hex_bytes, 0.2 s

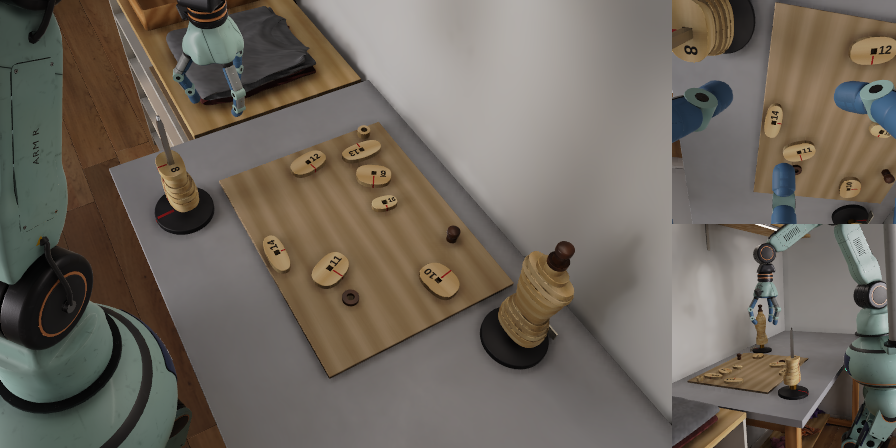R -180 678 792, 0 100 1, 99 -1 13, 75, tips 0 -45 146, 39 23 146, -40 23 147. Base. Camera 961, 2 80 60, 100 -2 0

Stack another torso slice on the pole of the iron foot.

80E9138D280E7F761F8288008238008008008008137FB7FA800800800
